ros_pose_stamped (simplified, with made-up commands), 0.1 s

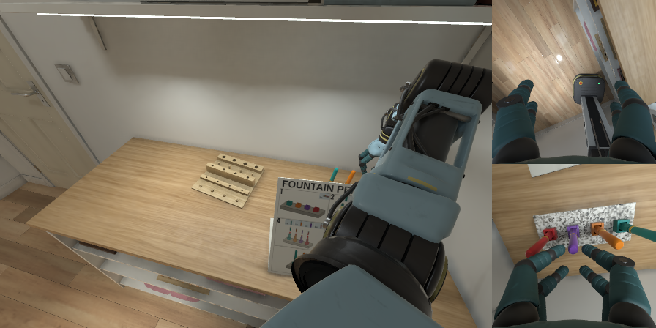R 137 -755 148, 0 0 -100, 91 42 0, 22, tips 18 -20 131, 19 19 131, -19 16 131, -19 -16 131. L 509 213 341, 0 0 -100, 0 -100 0, 112, tips 19 66 131, 19 -66 131, -19 -66 131, -19 66 131. Base. Head -46 41. Camera 111 -62 634, 52 -54 -66, -72 -70 0
right_pose: {position: {x: 0.1369, y: -0.7551, z: 0.1477}, orientation: {x: 0.540, y: 0.841, z: 0.001, w: 0.000}}
right_gripper: {position: 0.0222}
right_thumb: {thumb_x: 0.0184, thumb_y: -0.0196, thumb_z: 0.1306}
right_index: {index_x: 0.0186, index_y: 0.0188, index_z: 0.1307}
right_middle: {middle_x: -0.0186, middle_y: 0.0160, middle_z: 0.1306}
right_ring: {ring_x: -0.0186, ring_y: -0.0162, ring_z: 0.1307}
left_pose: {position: {x: 0.5088, y: 0.2128, z: 0.3406}, orientation: {x: -1.000, y: 0.000, z: 0.001, w: 0.000}}
left_gripper: {position: 0.1117}
left_thumb: {thumb_x: 0.0186, thumb_y: 0.0661, thumb_z: 0.1310}
left_index: {index_x: 0.0186, index_y: -0.0661, index_z: 0.1310}
left_middle: {middle_x: -0.0186, middle_y: -0.0661, middle_z: 0.1310}
left_ring: {ring_x: -0.0186, ring_y: 0.0661, ring_z: 0.1310}
base: {forward: 0.0000, left: 0.0000, turn_left: 0.000}
head: {pan: -0.799, tilt: 0.721}

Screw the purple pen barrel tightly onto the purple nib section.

right_pose: {position: {x: 0.1369, y: -0.7550, z: 0.1476}, orientation: {x: 0.541, y: 0.841, z: 0.001, w: 0.000}}
right_gripper: {position: 0.0204}
right_thumb: {thumb_x: 0.0184, thumb_y: -0.0184, thumb_z: 0.1312}
right_index: {index_x: 0.0186, index_y: 0.0193, index_z: 0.1306}
right_middle: {middle_x: -0.0186, middle_y: 0.0186, middle_z: 0.1308}
right_ring: {ring_x: -0.0186, ring_y: -0.0177, ring_z: 0.1308}
base: {forward: 0.0001, left: 0.0000, turn_left: 0.000}
head: {pan: -0.797, tilt: 0.721}
